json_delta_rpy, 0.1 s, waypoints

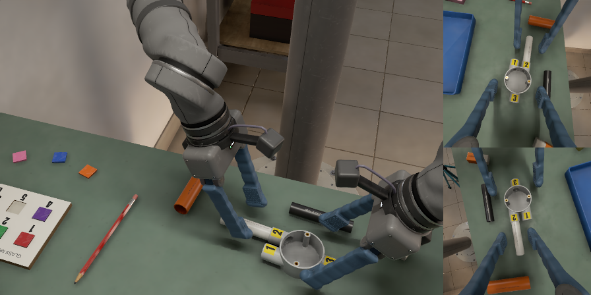R 686 21 48, 3 36 -93, 100 -6 0, 47. L 707 141 49, -2 -51 -86, -100 4 0, 85. Camera 1096 133 634, -65 -24 -72, -35 94 0

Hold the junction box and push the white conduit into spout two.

{"right": {"position": {"x": -1.5, "y": -22.6, "z": 57.5}, "rotation": {"roll": 0.3, "pitch": 0.2, "yaw": 0.0}}, "left": {"position": {"x": 1.2, "y": 27.8, "z": 56.1}, "rotation": {"roll": -0.3, "pitch": 0.0, "yaw": 0.0}}}
